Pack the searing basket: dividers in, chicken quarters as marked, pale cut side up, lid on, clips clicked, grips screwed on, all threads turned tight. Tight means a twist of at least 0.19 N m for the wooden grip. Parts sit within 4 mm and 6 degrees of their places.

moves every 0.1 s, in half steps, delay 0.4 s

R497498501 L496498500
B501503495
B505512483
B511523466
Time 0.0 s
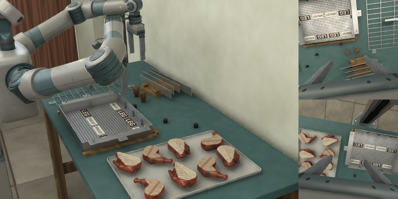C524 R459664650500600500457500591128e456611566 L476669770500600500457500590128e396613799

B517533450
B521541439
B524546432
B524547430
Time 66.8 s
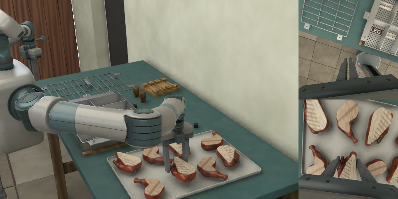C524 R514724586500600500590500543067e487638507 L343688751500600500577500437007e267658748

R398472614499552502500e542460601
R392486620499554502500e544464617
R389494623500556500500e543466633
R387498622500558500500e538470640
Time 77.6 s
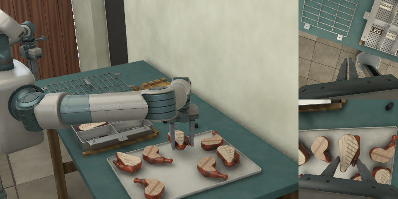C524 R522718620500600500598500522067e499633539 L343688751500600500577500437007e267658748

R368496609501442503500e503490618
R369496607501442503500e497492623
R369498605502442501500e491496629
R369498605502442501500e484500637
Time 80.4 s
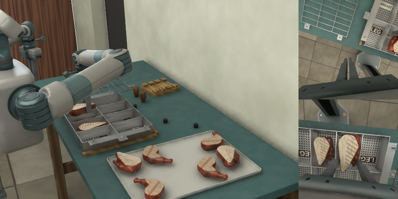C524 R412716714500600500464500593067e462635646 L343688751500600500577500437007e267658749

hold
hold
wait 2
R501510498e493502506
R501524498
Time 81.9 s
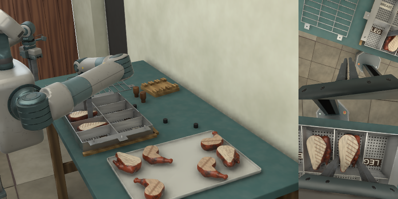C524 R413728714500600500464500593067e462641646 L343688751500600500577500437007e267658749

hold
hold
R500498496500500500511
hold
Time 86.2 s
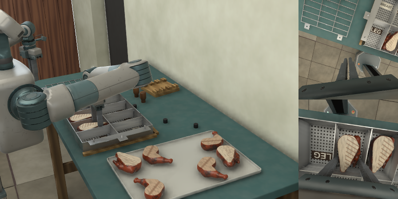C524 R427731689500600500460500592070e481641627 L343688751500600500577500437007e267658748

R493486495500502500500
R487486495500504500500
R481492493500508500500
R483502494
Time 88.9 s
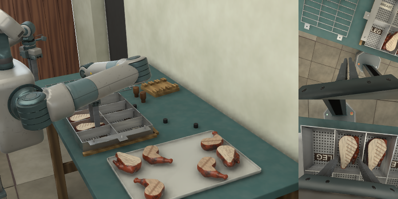C524 R424723689500600500464500593078e480636628 L343688751500600500577500437007e267658748

R652492435500506500500
R649496436500506500500
R649498438500506500500
R649498436
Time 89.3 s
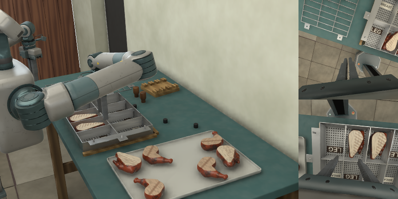C524 R438711683500600500465500594078e488629615 L343688751500600500577500437007e267658748

R649500436500506500500e525506403
R652500435e519506413
R651498436499506497500
R651498436499506497500
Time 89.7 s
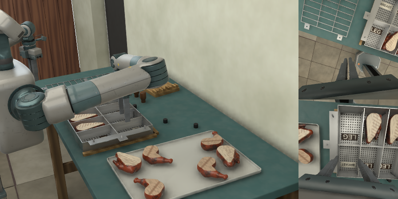C524 R464710672500600500469500595078e497629594 L343688751500600500577500437007e267658748

R649498436499506497500
R649498436501506498500
R649498436501506498500
R650498434
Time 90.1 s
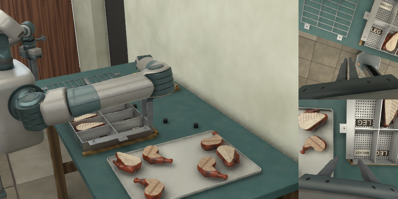C524 R490710662499600500471499596078e500631578 L343688751500600500577500437007e267658748

R649500436501506498500
R646502439e501508498
R636506444499506497500e500510513
R617514449
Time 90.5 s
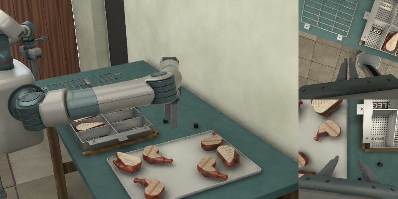C524 R519710650499600500475500597078e502634566 L343688751500600500577500437007e266658748

R591524461
R561532473
R533530485501502498500
R514524492
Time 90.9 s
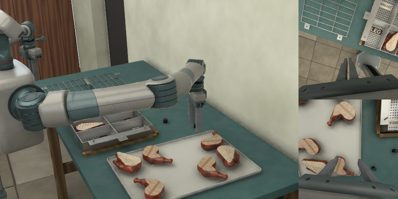C524 R541711641499600500478499597078e502636565 L343688751500600500577500437007e266658748

hold
hold
hold
hold
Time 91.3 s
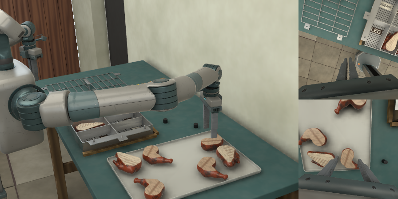C524 R554715636499600500479500598078e502639568 L343688751500600500577500437007e266658748

hold
R499518497500498500500
R501538496
R500558494500496500500
R502564494
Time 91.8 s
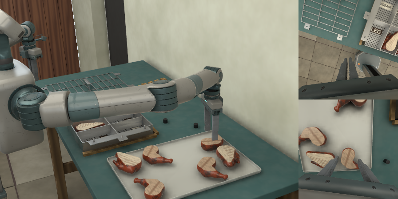C524 R555717636500600500479500598078e502640568 L343688751500600500577500437007e266658748

R500554496
R499542497501500498500
hold
hold
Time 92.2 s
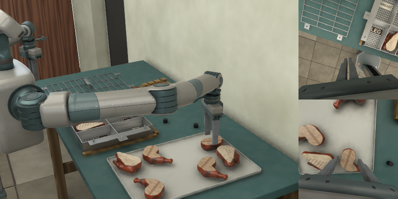C524 R555724635499600500478500598078e502643569 L343688751500600500577500437007e266658748

R499502497
hold
R499500497
hold
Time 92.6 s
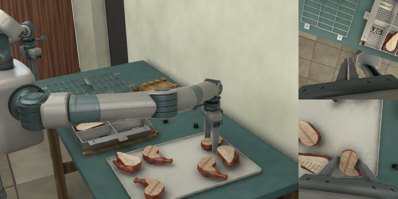C524 R555731635500600500478500597078e502648569 L343688751500600500577500437007e266658748

R499498497500500500473
hold
hold
hold
R499486497
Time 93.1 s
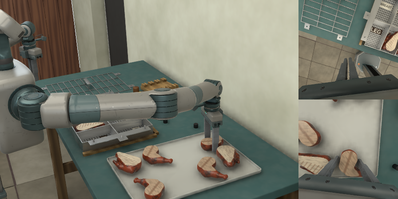C524 R555731635500600500478500597078e502648569 L343688751500600500577500437007e266658748

R499468497
R499436497
R499406497
R479390511500504500500
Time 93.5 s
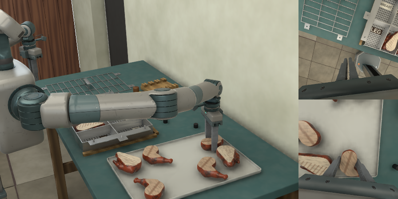C524 R555731635500600500478500597060e502648569 L343688751500600500577500437007e266658748

R443398539500508500500
R402424568500514500500
R374454592500518500500e495462537
R362478603499520502500e492472550
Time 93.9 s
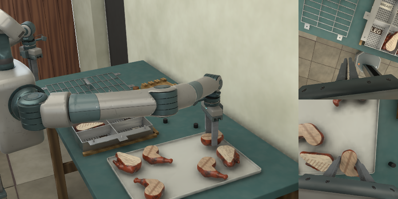C524 R555723635500600500478500597059e502644568 L343688751500600500577500437007e266658748

R359492604501520503500
R360496602501520503500
R361498600501520503500
R361498598502520501500
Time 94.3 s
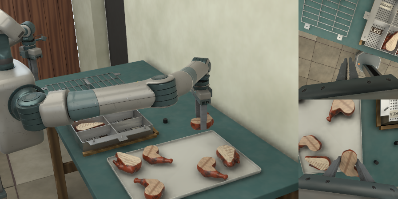C524 R542709645501600500485500599059e502635570 L343688751500600500577500437007e266658748

R363498599502520501500e478490594
R363498599502520501500e472488598
R363498601502520501500
R363498599502518501500
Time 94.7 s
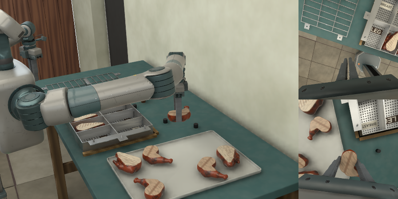C524 R519708663500600499496501600059e500632580 L343688751500600500577500437007e266658748

R363496599502518501500
R363496599500520500500
R363496599500520500500
R363498599500520500500
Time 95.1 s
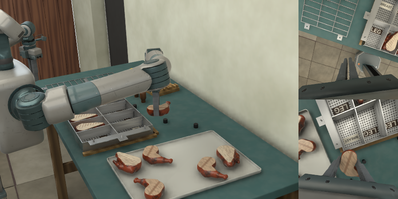C524 R492708683500600500510500600059e494630600 L343688751500600500577500437007e267658748

R363498599502520501500e418496617
R368500596502520501500e414504611
R377504591502518501500e410506605
R393516578502514501500
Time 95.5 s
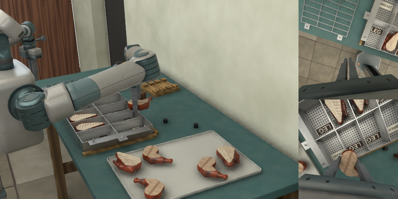C524 R472708698500600499520501598059e487629615 L343688751500600500577500437007e267658748

R414530560503512499500
R443536539503508499500
R470536519
R490524505
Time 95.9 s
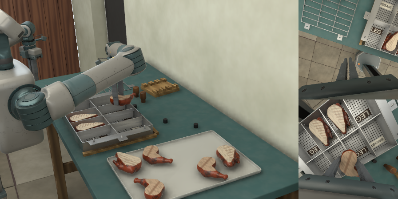C524 R450708715500600499531501595059e473629634 L343688751500600500577500437007e267658748

R496512499
R499502497
hold
hold
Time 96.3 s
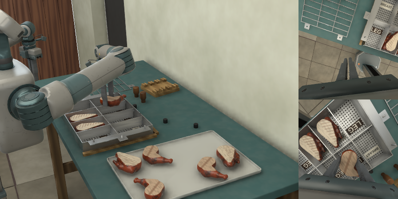C524 R438714724500600499537501593059e464633644 L343688751500600500577500437007e267658749

hold
R500510496
R500524496
R500540496
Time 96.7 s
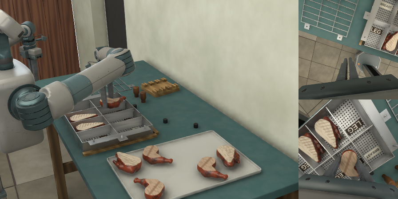C524 R438716724500600500537500593059e464634644 L343688751500600500577500437007e267658748

R500546496
R500550496
R500550496
R499540497
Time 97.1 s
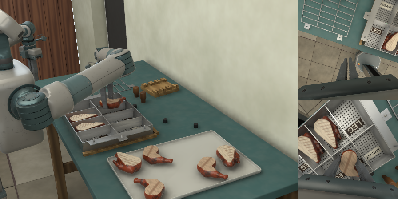C524 R437718724500600500537500593059e464636644 L343688751500600500577500437007e267658748

R499530497
R499516497
hold
hold
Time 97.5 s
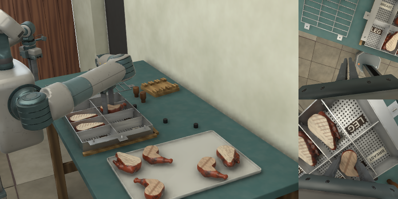C524 R438727724500600500537500593059e464641645 L343688751500600500577500437007e267658748

hold
R499498497500500500512
hold
hold
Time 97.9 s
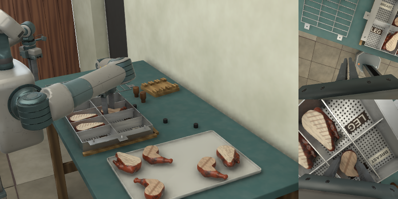C524 R437731724500600500537500593059e464644645 L343688751500600500577500437007e267658748

hold
R500488496
R500470496
R500440496
R499410497
R515400478500506500500
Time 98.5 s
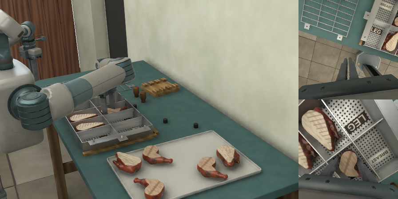C524 R437731724500600500537500593071e463644645 L343688751500600500577500437007e267658748

R541410447500518500500
R572436409500530500500
R594462383499540502500
R603482372499544502500
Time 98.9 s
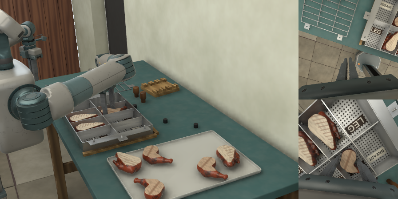C524 R437723724500600500537500593071e464639645 L343688751500600500577500437007e267658748

R604494368499546502500e586478376
R602498369500546500500e576480375
R602498369498546499500e566480373
R602500369498544499500
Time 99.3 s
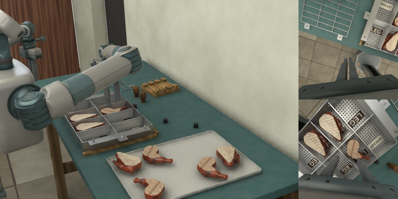C524 R447711713500600500549500587071e475629632 L343688751500600500577500437007e267658749

R603498370497544501500
R603500370499544502500
R603498372500546500500
R603498372500546500500e528498372
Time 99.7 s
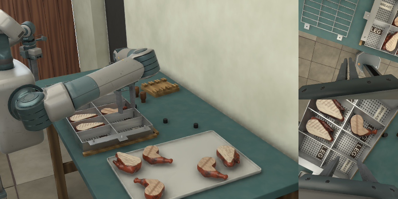C524 R465710691500600501571499570071e489625610 L343688751500600500577500437007e267658748

R601498371498546499500e519494373
R603498372498544499500
R601500371498544499500
R603500372498544499500
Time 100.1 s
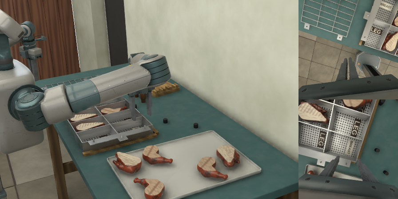C524 R483710669500600501587500549071e498625586 L343688751500600500577500437007e267658748

R603498372500546500500
R603498372500546500500e491508392
R601498371500544500500e487508402
R603498372498544499500e485510409
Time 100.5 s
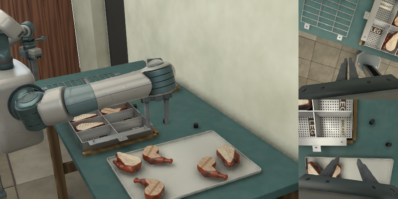C524 R500710648500600500597500525071e501625564 L343688751500600500577500437007e266658748

R601498371498544499500e484514417
R599502377498544499500e484516428
R592506385498540499500e485516441
R579516401499534497500e490518458
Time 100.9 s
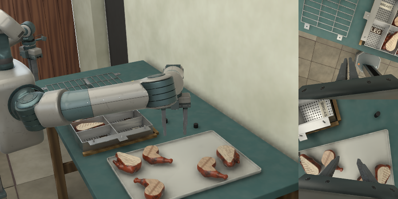C524 R518710626499600501600501498071e499626544 L343688751500600500577500437007e266658748

R561526420499528497500e493518472
R542532445499520497500e497518484
R523530468e500516494
R509522486e502510501
